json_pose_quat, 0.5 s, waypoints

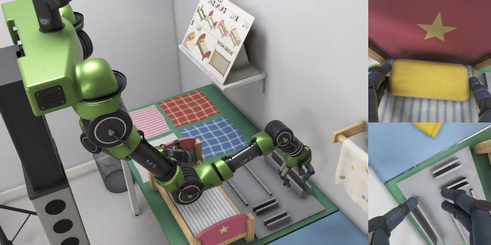R 671 -284 185, 0 0 -100, -93 37 0, 36, tips 0 -28 146, 12 26 146, -12 26 147. L 368 56 114, 0 61 -79, 100 0 0, 124, tips 0 72 145, 12 -68 148, -12 -70 147. Base. Camera -46 -1121 1292, 28 74 -61, 91 -41 -8
{"right": {"position": [0.671, -0.284, 0.185], "rotation": [0.000, 0.561, -0.828, 0.002], "gripper": 0.036, "thumb": [0.000, -0.028, 0.146], "index": [0.012, 0.026, 0.146], "middle": [-0.012, 0.026, 0.147]}, "left": {"position": [0.368, 0.056, 0.114], "rotation": [0.225, -0.669, -0.670, -0.228], "gripper": 0.124, "thumb": [0.000, 0.072, 0.145], "index": [0.012, -0.068, 0.148], "middle": [-0.012, -0.070, 0.147]}, "base": [0.000, 0.000, 0.000]}

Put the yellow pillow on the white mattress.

{"right": {"gripper": 0.037, "middle": [-0.012, 0.026, 0.146]}, "left": {"position": [0.368, 0.056, 0.112], "rotation": [0.224, -0.670, -0.670, -0.228], "gripper": 0.126, "thumb": [0.000, 0.074, 0.145], "index": [0.012, -0.069, 0.148], "middle": [-0.012, -0.072, 0.147]}}
